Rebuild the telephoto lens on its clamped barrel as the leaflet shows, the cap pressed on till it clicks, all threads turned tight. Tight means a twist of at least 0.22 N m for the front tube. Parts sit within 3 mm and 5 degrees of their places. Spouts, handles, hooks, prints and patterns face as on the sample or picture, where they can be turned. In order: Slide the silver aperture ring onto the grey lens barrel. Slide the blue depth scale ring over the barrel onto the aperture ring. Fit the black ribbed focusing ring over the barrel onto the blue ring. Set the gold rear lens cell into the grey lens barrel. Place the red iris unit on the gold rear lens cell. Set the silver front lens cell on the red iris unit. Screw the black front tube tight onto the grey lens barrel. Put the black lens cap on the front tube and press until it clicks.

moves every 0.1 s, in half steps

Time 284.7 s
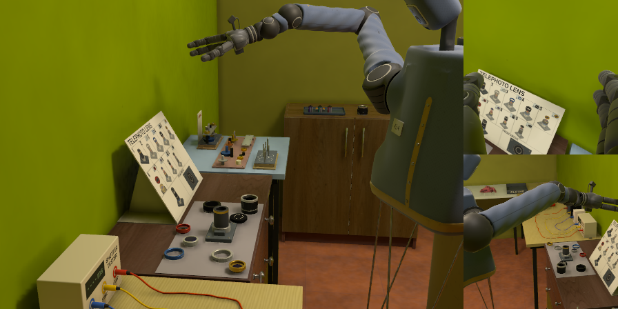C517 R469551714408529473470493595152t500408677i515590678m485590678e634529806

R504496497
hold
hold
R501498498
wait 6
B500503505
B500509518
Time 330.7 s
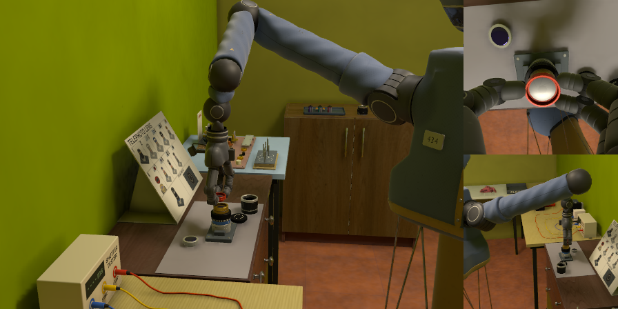C517 R488644607499600499527501596035t500471658i515529660m485529659e511521706

R512502497
hold
hold
R502498501
hold
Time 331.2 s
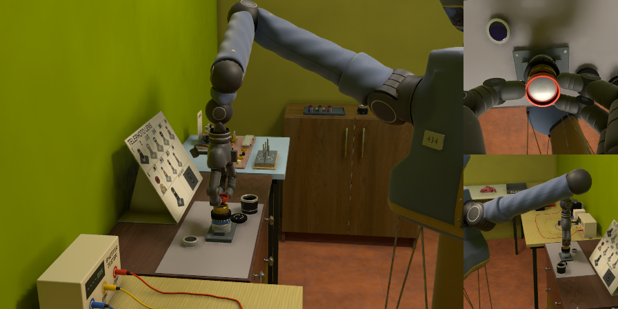C517 R489645607500600499527501596035t500471658i515529660m485529659e511521706

hold
R503500499
R503504499501500503500
R502506501
R502506501e496516505
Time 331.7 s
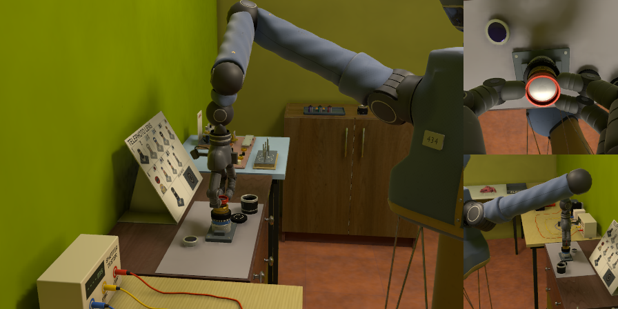C517 R488647607499600500527501596035t500471658i515529660m485529659e510521705

R504506500
R504506500
R503506499
R503506499
R503504499
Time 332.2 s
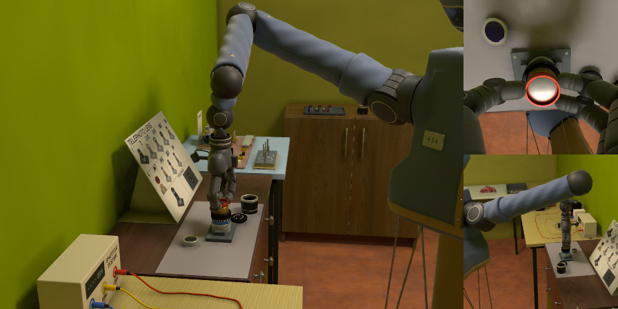C517 R489649607499600500527501596035t500471658i515529660m485529659e509523705

R503504499
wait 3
Rt500503499i500497499m500497500
R502496501t500501500i500499500m500499500
Rt500499500i500501500m500501500
R503492499
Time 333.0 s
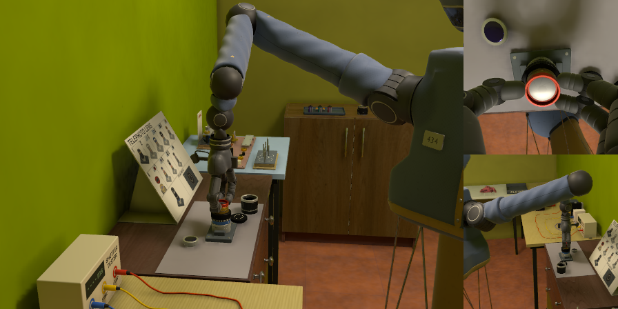C517 R489650607499600500527501596037t500470658i515529660m485529660e509523705

R503482499t500498500i500502500m500502500
R501470498t500497500i500503500m500503500
R495462493500496500500t500494502i500506502m500506503
R486462484500490500500
R466472465500480500500t500496502i500503502m500503502
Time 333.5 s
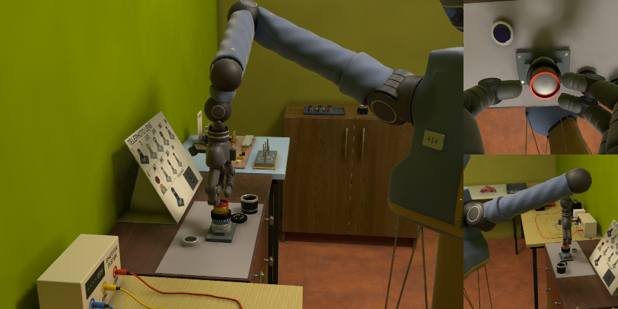C517 R487643605499600499524501597048t500464659i515535662m485535662e511519704

R449488450500472500500e480480446
R439510443500468500500t500499501e472488431
R440532446500468500500e468500429
R449550455500466500500
R463562466497466501500
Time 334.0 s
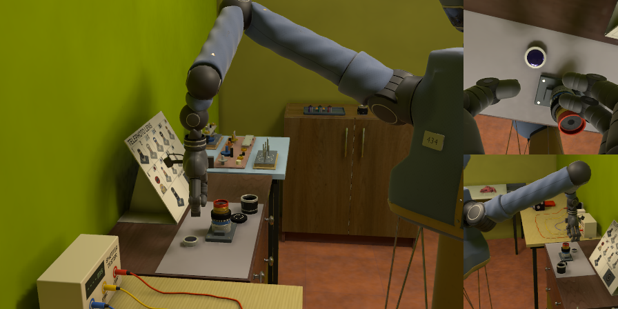C517 R471648593500600500496500600051t500463661i515536662m485536662e503515686

R480562481497468501500
R493552492497468501500
R499536497499474502500
R501522498499482502500
R503510499
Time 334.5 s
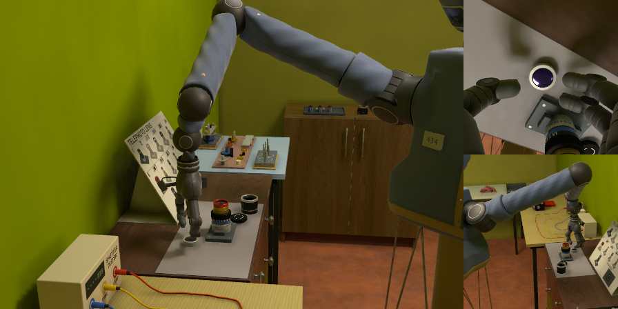C517 R468660590500600500471500596051t500463661i515536662m485536662e499518679

R503502499
hold
hold
hold
R502504501
R502514501e491518500
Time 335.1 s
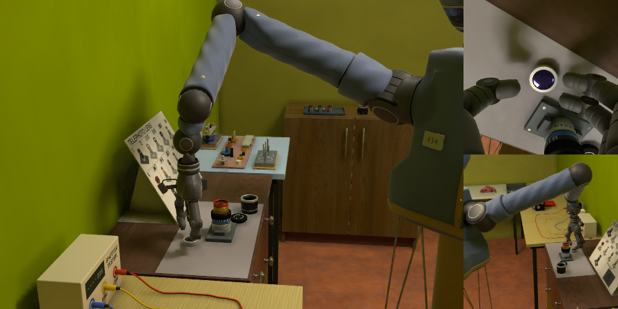C517 R468662590500600499470500596051t500463661i515536662m485536662e499519679

R502522501e489522499
R502524501t500501499i500499499m500500499e490520497
R504522502e491518496
R504518500t500501498i500499500m500501500
R503514499t500502499i500499500m500499500
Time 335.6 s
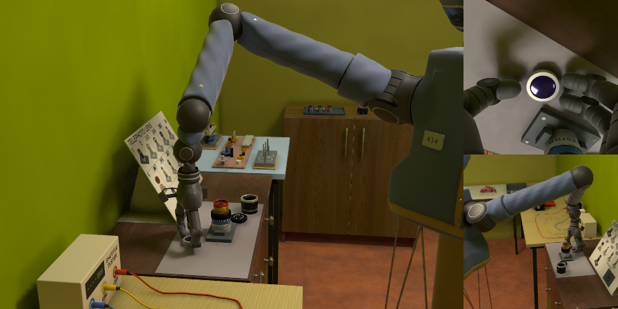C517 R468669591500600500470500596049t500464659i515535662m485536662e497523678

R503510499t500503499i500497499m500497499
R503504499t500501501i500499500m500498500
R503502499t500502500i500498499m500498499
R502500501t500502500i500497499m500497499
Rm500497499
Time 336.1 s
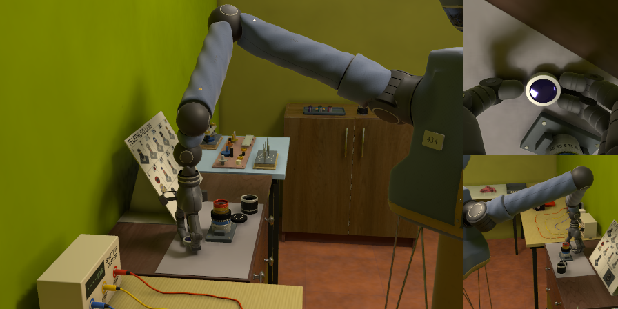C517 R468670591500600499470500596042t500467659i515532661m485532661e496524677

Rt500504499i500495499m500495499
R503498499i500498499m500498499
Ri500497500m500497500
Rt500501499i500499499m500499499
R503494499t500502499i500497499m500498499
R504486500t500504498i500496498m500496498
